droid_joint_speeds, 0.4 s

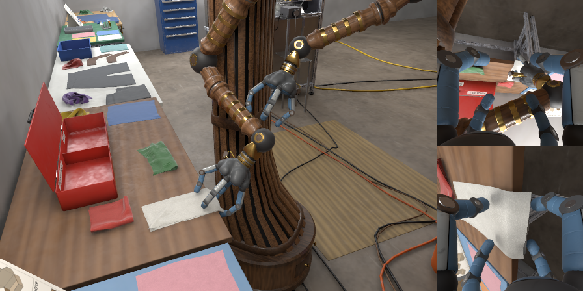R joints 7 -43 20 108 -28 -84 -19, -8 -548 849, -48 -51 -72, 86 -12 -49, 101, tips 0 -60 179, 60 0 179, 0 60 179, -61 0 179. L joints -20 79 -133 127 19 -42 16, 70 -237 1059, -28 -50 -82, 90 16 -40, 99, tips 0 59 179, 60 0 179, 0 -60 179, -60 0 179. Torso joints 622. Base. Camera 443 -1317 1599, -41 76 -51, 89 45 -3

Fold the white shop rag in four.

[0.00, -0.03, 0.05, 0.05, 0.03, 0.01, -0.04, 0.50, 0.000, 0.006, 0.000, -0.004, 0.000, 0.000, 0.000, -0.006, 0.000, 0.006, 0.000, 0.000, 0.00, 0.00, 0.00, 0.00, 0.00, 0.00, 0.00, 0.49, 0.000, 0.000, 0.000, 0.000, 0.000, 0.000, 0.000, 0.000, 0.000, 0.000, 0.000, 0.000, 0.000, 0.000, 0.000, 0.000]
